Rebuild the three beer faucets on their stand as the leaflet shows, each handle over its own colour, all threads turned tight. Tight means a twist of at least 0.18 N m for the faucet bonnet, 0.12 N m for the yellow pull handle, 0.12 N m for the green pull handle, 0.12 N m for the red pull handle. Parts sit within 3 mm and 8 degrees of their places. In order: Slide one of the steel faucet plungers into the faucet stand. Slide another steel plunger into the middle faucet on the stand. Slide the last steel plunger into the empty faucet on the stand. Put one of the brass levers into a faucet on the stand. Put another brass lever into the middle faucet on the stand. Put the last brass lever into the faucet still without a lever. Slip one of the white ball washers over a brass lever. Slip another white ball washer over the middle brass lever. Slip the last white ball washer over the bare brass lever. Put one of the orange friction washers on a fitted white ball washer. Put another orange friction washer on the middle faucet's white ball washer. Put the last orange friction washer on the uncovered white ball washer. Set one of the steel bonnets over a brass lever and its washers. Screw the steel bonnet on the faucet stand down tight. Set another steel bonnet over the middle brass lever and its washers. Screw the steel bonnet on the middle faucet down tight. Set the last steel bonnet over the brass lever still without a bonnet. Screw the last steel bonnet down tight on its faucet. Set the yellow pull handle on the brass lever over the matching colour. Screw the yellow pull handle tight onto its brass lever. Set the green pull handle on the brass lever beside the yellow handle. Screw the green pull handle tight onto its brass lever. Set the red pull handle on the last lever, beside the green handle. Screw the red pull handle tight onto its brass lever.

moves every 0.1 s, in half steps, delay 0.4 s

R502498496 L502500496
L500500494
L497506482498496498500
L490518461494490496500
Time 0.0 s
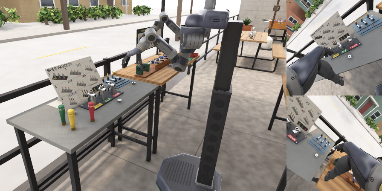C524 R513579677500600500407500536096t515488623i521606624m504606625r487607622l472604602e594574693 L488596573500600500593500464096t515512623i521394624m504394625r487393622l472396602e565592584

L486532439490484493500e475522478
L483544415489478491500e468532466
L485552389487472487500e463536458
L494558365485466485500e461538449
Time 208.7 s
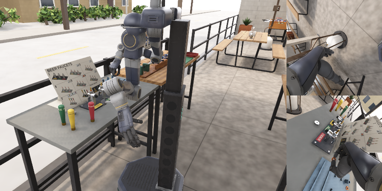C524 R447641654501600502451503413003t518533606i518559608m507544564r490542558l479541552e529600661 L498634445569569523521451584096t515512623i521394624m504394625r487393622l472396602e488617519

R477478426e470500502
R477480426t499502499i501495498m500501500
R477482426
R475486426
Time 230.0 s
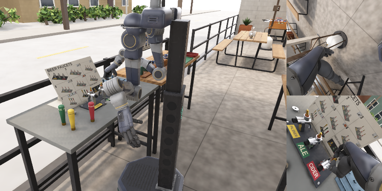C524 R441641625503600500400503498003t518533606i519559608m507544565r490543557l479541553e534616602 L498634445569569523521451584096t515512623i521394624m504394625r487393622l472396602e489617519

R502500500
hold
Rt500503499i500497499
Rt500501500i500499500
Rt500499500i500501500
Rt500498500i500502500
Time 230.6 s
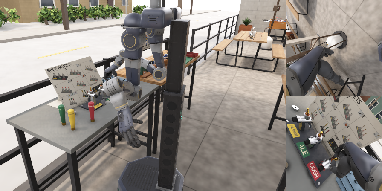C524 R441642624503600500400503498003t518533606i519559608m507544565r490543557l479541553e534616602 L498634445569569523521451584096t515512623i521394624m504394625r487393622l472396602e489617519

Rt500496500i500504499
Ri499506500m500499504r500498503l500499502
Rm500500506r500498504l500499504
Rt500499500m500499507r500500504l500499503
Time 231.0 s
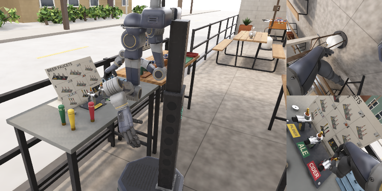C524 R441642624503600500400503498004t518532606i518559608m507544565r490543557l479541553e534616602 L498634445569569523521451584096t515512623i521394624m504394625r487393622l472396602e489617519

Rm500500505r500500504
Rm500500503l500500502
hold
Rr500500502
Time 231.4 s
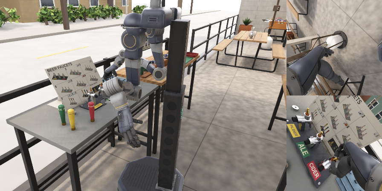C524 R441642624503600500400503498010t518529606i518565608m507544570r490541561l478540556e534616602 L498634445569569523521451584096t515512623i521394624m504394625r487393622l472396602e489617519

Rl501500501
R502496500r500499501l501500501
R502482500
R502466500m500500501l500500501
R502458500r500500501
R502458502
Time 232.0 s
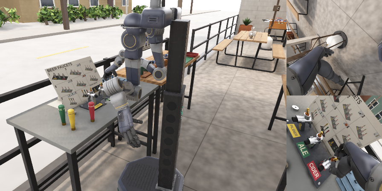C524 R441642624503600500400503498011t518529606i518565608m507544573r490541565l478539558e534616602 L498634445569569523521451584096t515512623i521394624m504394625r487393622l472396602e489617519

R502464500
R502470500
R502482500
hold
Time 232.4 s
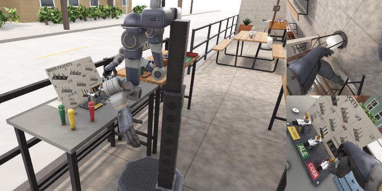C524 R441634624502600500400502499011t518529606i518565608m507544574r490540566l478539559e531616606 L498634445569569523521451584096t515512623i521394624m504394625r487393622l472396602e489617519

hold
hold
Rt500499501i500501502m500500501
Rt500493509i499509511m499501512
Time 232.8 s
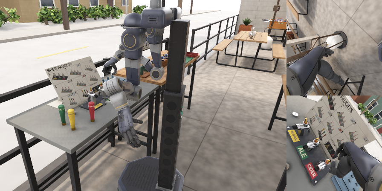C524 R441629624502600500400502499011t518529606i518565608m507544574r490540566l478539559e529617608 L498634445569569523521451584096t515512623i521394624m504394625r487393622l472396602e489617519

Rt501482517i500524517m498513534
Rt499469516i503534513m499544547
Rt498469507i506527504m501557536
Ri506513499m502542514
Rt498490498i504504499m501524501
Rt499495499i502502499
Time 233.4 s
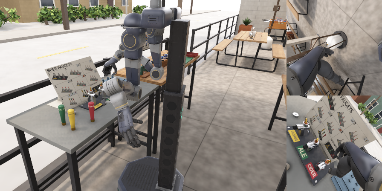C524 R441629624503600500400503498036t518516620i517584624m505549600r490540566l478539559e529617609 L498634445569569523521451584096t515512623i521394624m504394625r487393622l472396602e489617519

hold
hold
B496507500
B488518499
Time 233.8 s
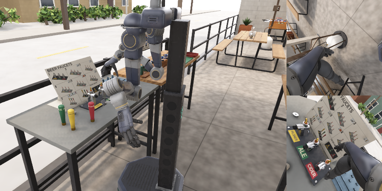C524 R441629624503600500400503498096t515489623i523605625m506603625r490540566l478539559e529617609 L498634445569569523521451584096t515512623i521394624m504394625r487393622l472396602e489617519

B480530499
B474540499
B469546499
B468547498
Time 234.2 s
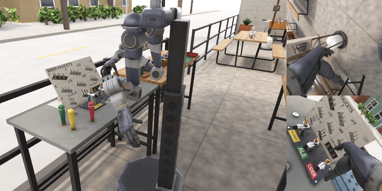C524 R442630623503600500400503498096t515488623i524601626m506606625r490540566l478539559e530617604 L498633444569569523521451585096t515512623i521394624m504394625r487393622l472396602e490617515

B470545498
B474540498
B480531499
B488519500
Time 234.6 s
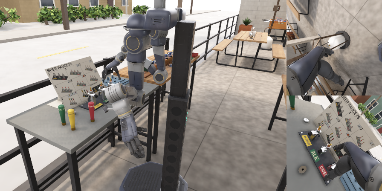C524 R449629601502600500400502499096t515488623i524601626m506606625r490540566l478539559e537617582 L504634421569569523521450584096t515512623i521394624m504394625r487393622l472396602e497617493

hold
hold
hold
hold
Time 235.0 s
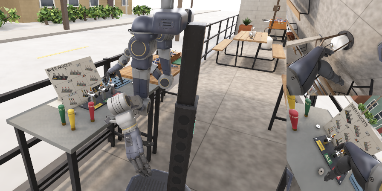C524 R454629583502600501400502499096t515488623i524601626m506606625r490540566l478539559e542617566 L509634402569569523522450584096t515512623i521394624m504394625r487393622l472396602e501617477

hold
hold
hold
hold
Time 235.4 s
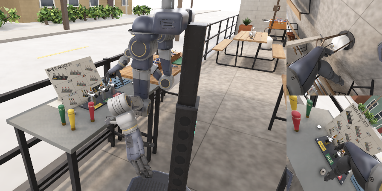C524 R454630584503600500400503499096t515488623i524601626m506606625r490540566l478539559e541617566 L508634403569569523522451584096t515512623i521394624m504394625r487393622l472396602e501617477

hold
R509510509500492500500t500509502i500498500m500495500
R519522513500482502500t500516502i500491500m500488500
R523532515500476502500t500515501m500488500
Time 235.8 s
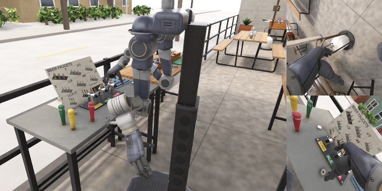C524 R454629582503600500400503499096t515488623i524601626m506606625r490540566l478539559e542617566 L509634402569569523522450584096t515512623i521394624m504394625r487393622l472396602e501617477

R523542517500474502500t500510499i500495498m500488500
R523552519500472502500t500509499i500493499m500488500
R523558517498468500500t499511500i500490500m500488500
R521560517498468500500t500506500i500488500m500490500
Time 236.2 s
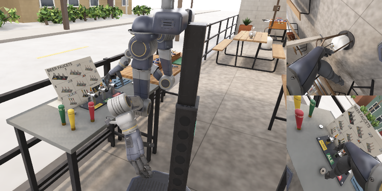C524 R456633585502600500400502490081t515500625i523594627m506598625r490540566l478539559e544616562 L509634403569569523522451584096t515512623i521394624m504394625r487393622l472396602e501617477

R519556515500470502500t500504500i500496500m500495500
R515546513500476502500t500498500m501500500
R511536509500482502500t500504500i500499500m500498500r500500499
R508526504500486500500t500502500i500497500m500499500r499500500
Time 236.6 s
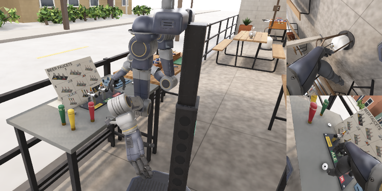C524 R461645588501600500405501468056t515512624i523584626m506583625r490540566l478539559e544616559 L509634402569569523522451584096t515512623i521394624m504394625r487393622l472396602e501617477

R506518502500490500500t500503500i500498500m500498500r500500499
R504510502500494500500t499500500i500499500r500500501
Rt500499500
Rt500499500
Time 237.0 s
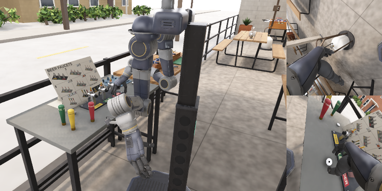C524 R464654591500600500412500452050t515515624i523580626m506579625r490540566l478539559e543616560 L509634403569569523522451584096t515512623i521394624m504394625r487393622l472396602e501617477

hold
hold
R496510502
R490522503502498502500
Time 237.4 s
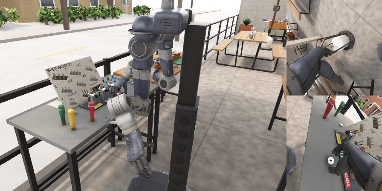C524 R464656591500600500414500449048t515515624i523579626m506578625r490540567l478539559e543616560 L509634403569569523522451584096t515512623i521394624m504394625r487393622l472396602e501617477

R490528503
R494528502
R498522500
R502516500
hold
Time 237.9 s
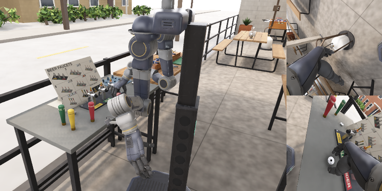C524 R462660591500600500415500448048t515515624i523579626m506578625r490540567l478539559e542616561 L509634403569569523522451584096t515512623i521394624m504394625r487393622l472396602e501617477

R502502500
hold
hold
Rt500504500i500496500m500496500
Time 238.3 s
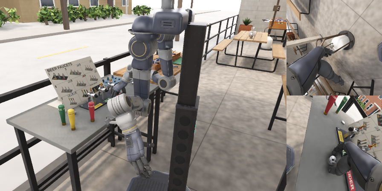C524 R462664591500600500415500448048t515515624i523579626m506578625r490540567l478539559e542616561 L509634403569569523522451584096t515512623i521394624m504394625r487393622l472396602e501617477

Rt500512500i500488500m500488500
Rt500512500i500488500m500488500
Rt500511500m500495500
Rt501500500i500494500m500498500
Rt501508498i500495499m500495498r500500498l501500499
Rt502519494i499490497m499489496r500500497l501500498
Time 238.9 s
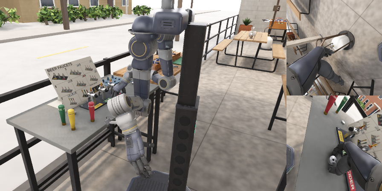C524 R462664591500600500415500448034t515522625i523571626m506570626r490540567l478539559e542616561 L509634403569569523522451584096t515512623i521394624m504394625r487393622l472396602e501617477

Rt502524492i499490496m499489495r500500497l501500497
Rr500500497
Rt502524492i498487496m500487495r500500497l500500498
Ri498486496r500500497l500500498
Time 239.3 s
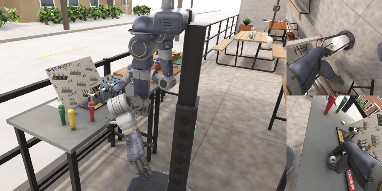C524 R462664591500600500415500448026t515525624i524566626m506566625r490540566l479539559e542616561 L509634402569569523522451584096t515512623i521394624m504394625r487393622l472396602e501617477

Rt502524492r500500497l500501498
Rt502525491m500487495r500500497l501501498
R502498500t502526491i497486496m499486495r500501497l500501498
R502488500t503527491l500501498
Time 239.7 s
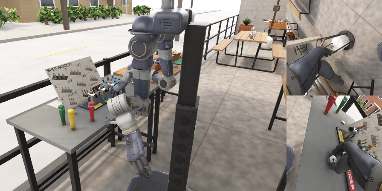C524 R462664591500600500415500448023t515527624i524566625m506566625r490540562l479540556e542616561 L509634403569569523522451584096t515512623i521394624m504394625r487393622l472396602e501617477

R500478500r500501498l500501498
R494472498500496500500
R484466495500492500500t503526491r500501499
R471458490500486500500t503525492i498487496m501488495
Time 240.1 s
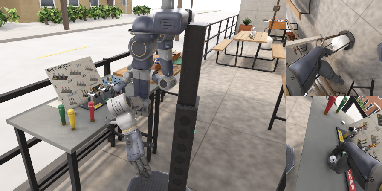C524 R462664591500600500415500448023t515527624i524565625m506565625r490540558l479541553e542616561 L509634403569569523522451584096t515512623i521394624m504394625r487393622l472396602e501617477

R457448485500480500500
R443440480500474500500t502524492r499501499
R433436478498472500500
R427436475498472500500t502523493i498488496m499489496r500501499
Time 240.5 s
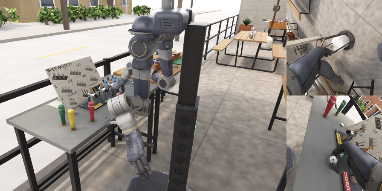C524 R459657591500600501417500445023t515527624i524565625m505565625r490541557l478542551e539617566 L509634402569569523522451584096t515512623i521394624m504394625r487393622l472396602e501617477

R425438475500470500500
R424442473500470502500e413466575
R422446473500472502500
R429458478500476500500
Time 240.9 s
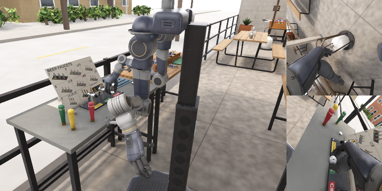C524 R445644586500600500429500429023t515527624i524565625m507565625r490542556l478542551e526616583 L509634403569569523522451584096t515512623i521394624m504394625r487393622l472396602e501617477

R439468478498478502500
R451480483498484502500t503524492m500488495
R463490488500488502500
R475498490500492502500
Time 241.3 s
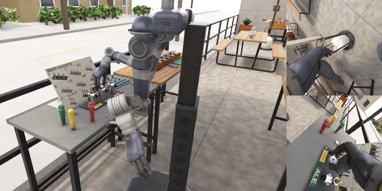C524 R428632580500600501447501415023t515526624i524565625m506565625r490543556l478542551e506607596 L509634403569569523522451584096t515512623i521394624m504394625r487393622l472396602e501617477

R482502495500494502500t503526491i498487496
Ri498486496m500487495
R500498500
hold
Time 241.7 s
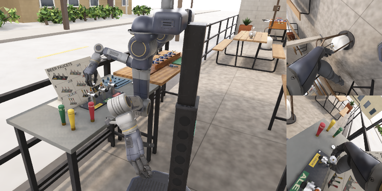C524 R417629577500600500458500409023t515527624i524565625m506565625r490543556l478542551e496601598 L509634403569569523522451584096t515512623i521394624m504394625r487393622l472396602e501617477

hold
Rt502524492i498487496m499488495
hold
Rt502523493i498488496m499489496
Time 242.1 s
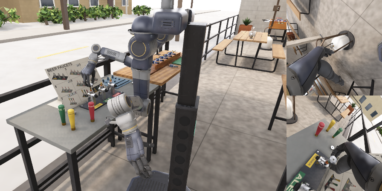C524 R415629576499600500459500409023t515527624i524565626m507565625r490543556l478542551e495601598 L509634403569569523522451584096t515512623i521394624m504394625r487393622l472396602e501617477

Rt502522493
R502500500
R502506500
R502514500
R500516500500500498500
R500516502
